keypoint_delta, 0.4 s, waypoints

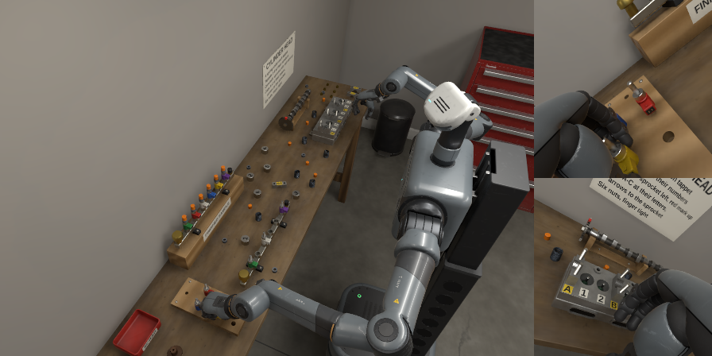R 412 1034 1433, -1 100 -1, -71 0 70, 36, tips 17 21 123, 26 73 125, 6 73 124, -13 40 66. L -155 1154 575, -11 99 5, 91 12 -39, 29, tips 17 -22 123, 25 -68 125, 6 -67 125, -13 -40 67. Base. Camera 1194, 0 71 71, 100 0 0

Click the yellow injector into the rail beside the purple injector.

R500500500t500499500i500499500m500501500r500500500 L500500500484498506514502493t500489498i500505499m500505498r500500498 B500500500
